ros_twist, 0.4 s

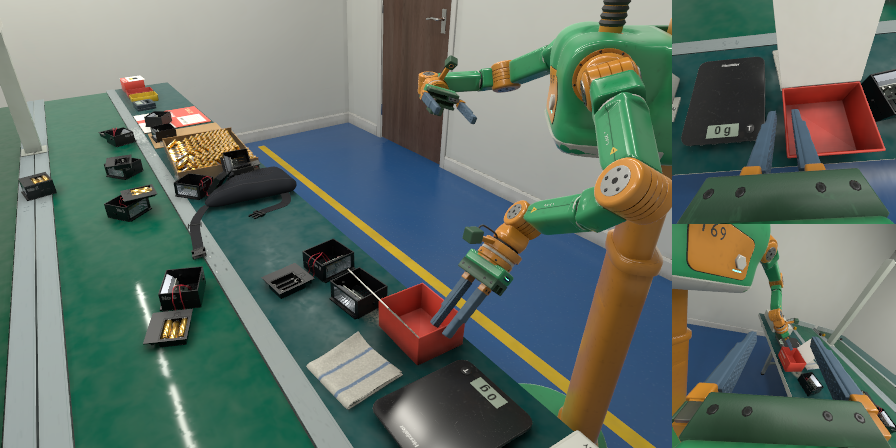R 320 -61 314, -37 93 -7, 87 37 32, 80. L 288 377 69, 50 49 -71, 70 -71 1, 22. Camera 270 1046 640, 26 -83 -49, -96 -28 -4

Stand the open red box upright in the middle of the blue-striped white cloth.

right_twist: {linear: {x: 0.000, y: 0.000, z: 0.000}, angular: {x: 0.00, y: 0.00, z: 0.00}}
right_gripper: {position: 0.080}
left_twist: {linear: {x: 0.014, y: 0.014, z: -0.043}, angular: {x: 0.00, y: 0.00, z: 0.00}}
left_gripper: {position: 0.022}
